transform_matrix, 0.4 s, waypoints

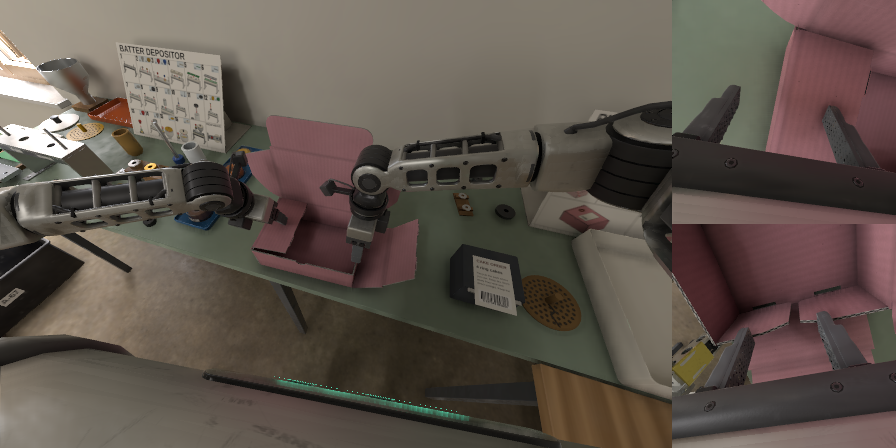R 389 -1 87, -5 1 -100, 99 -14 -5, 64. L 423 232 101, 44 -5 -90, -10 -99 0, 83. Base. Head 9 54. Camera 110 11 537, 59 9 -81, 15 -99 0
right matrix: 0.140 0.989 -0.047 0.389 0.990 -0.139 0.014 -0.001 0.007 -0.048 -0.999 0.087; gripper: 0.064
left matrix: 0.890 -0.105 0.443 0.423 -0.094 -0.994 -0.047 0.232 0.446 0.000 -0.895 0.101; gripper: 0.083
base: 0.000 0.000 0.000
head: 0.155 0.939

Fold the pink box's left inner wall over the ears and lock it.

right matrix: 0.139 0.989 -0.053 0.388 0.990 -0.138 0.007 -0.003 0.000 -0.053 -0.999 0.074; gripper: 0.066
left matrix: 0.894 -0.108 0.434 0.422 -0.095 -0.994 -0.051 0.213 0.437 0.005 -0.899 0.061; gripper: 0.051
